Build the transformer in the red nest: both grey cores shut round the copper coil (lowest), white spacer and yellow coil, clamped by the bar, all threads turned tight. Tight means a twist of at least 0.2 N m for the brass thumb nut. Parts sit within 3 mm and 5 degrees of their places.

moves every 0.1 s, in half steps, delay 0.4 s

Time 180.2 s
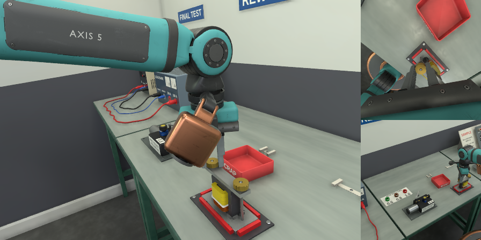C521 R507567358500600500600500493024

hold
hold
R498496500
R498488500
R498474500
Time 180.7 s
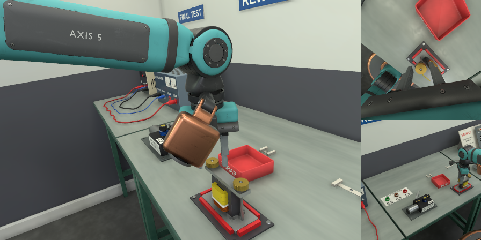C521 R507567358500600500600500491041

R498450498
R500430498
R498418498
R500418500
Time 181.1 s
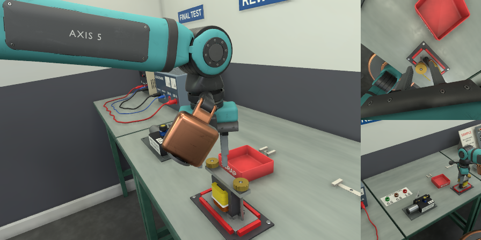C521 R507567358500600500600500490041

R498428500
R498442500
R498458498
R498472498
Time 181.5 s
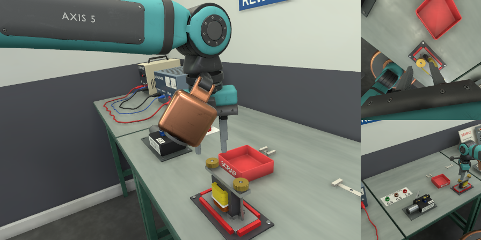C521 R507557358500600500600500490041

R498484498
hold
hold
hold
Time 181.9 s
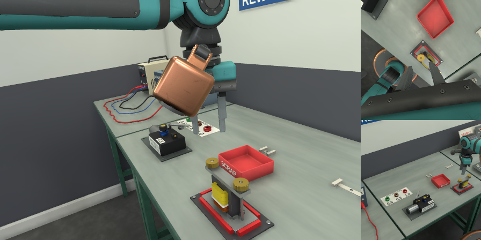C521 R507546358500600500600500490041

hold
hold
hold
hold
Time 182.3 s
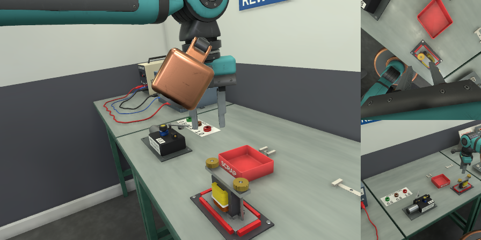C521 R507545358500600500600500490041

hold
hold
hold
hold
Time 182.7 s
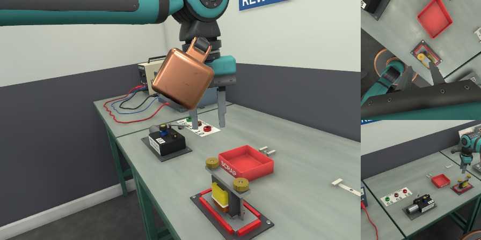C521 R507545358500600500600500490041

hold
hold
hold
hold
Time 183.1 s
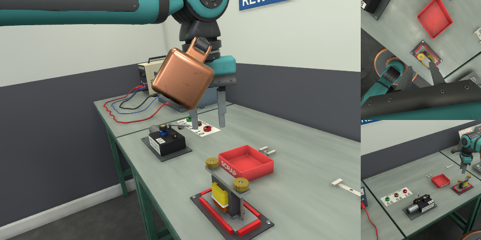C521 R507545358500600500600500490041

done
